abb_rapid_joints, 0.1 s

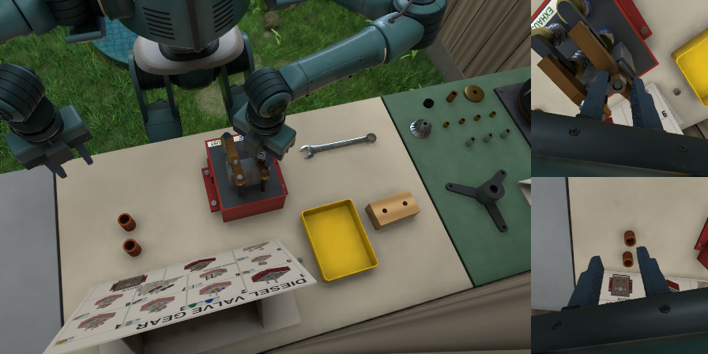R joints 92 67 -72 124 -78 106 -141, 356 -275 240, 0 -1 -100, -33 94 -1, 40. L joints 104 30 -97 110 -79 86 -153, 400 76 188, 0 0 -100, 79 62 0, 27. Torso joints 397. Base. Camera 754 -57 881, -40 17 -90, 28 96 5
T_ROB_R: MoveAbsJ [91.9,67.2,-72.3,123.5,-78.5,106.0,-141.1], vmax, fine, tool0;
T_ROB_R: g_MoveTo 39.7;
T_ROB_L: MoveAbsJ [103.5,29.7,-97.2,109.6,-79.2,85.8,-153.2], vmax, fine, tool0;
T_ROB_L: g_MoveTo 26.9;
Set_torso [396.9];
Set_base [0.0,0.0,0.0];

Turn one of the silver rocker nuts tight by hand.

T_ROB_L: MoveAbsJ [104.4,29.5,-98.2,109.5,-78.6,85.1,-139.1], vmax, fine, tool0;
Set_base [-0.1,0.0,0.0];
